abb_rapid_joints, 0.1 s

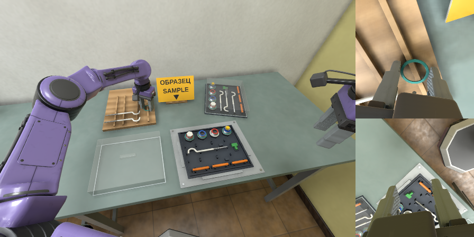R joints 151 60 49 108 80 119 -80, 441 -299 1110, 0 0 -100, -98 20 0, 50. L joints 106 25 42 52 -27 -83 29, 654 296 883, 0 0 -100, -15 -99 0, 41. Torso joints 719. Base. Camera 127 17 1433, 65 15 -74, 22 -98 0
T_ROB_R: MoveAbsJ [151.0,60.1,48.8,107.8,79.6,118.6,-79.8], vmax, fine, tool0;
T_ROB_R: g_MoveTo 49.8;
T_ROB_L: MoveAbsJ [106.3,24.6,41.8,52.1,-27.3,-82.7,28.6], vmax, fine, tool0;
T_ROB_L: g_MoveTo 40.7;
Set_torso [718.8];
Set_base [0.0,0.0,0.0];

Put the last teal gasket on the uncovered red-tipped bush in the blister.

T_ROB_L: MoveAbsJ [106.9,24.7,41.8,52.2,-27.0,-83.3,28.9], vmax, fine, tool0;
T_ROB_L: g_MoveTo 37.8;
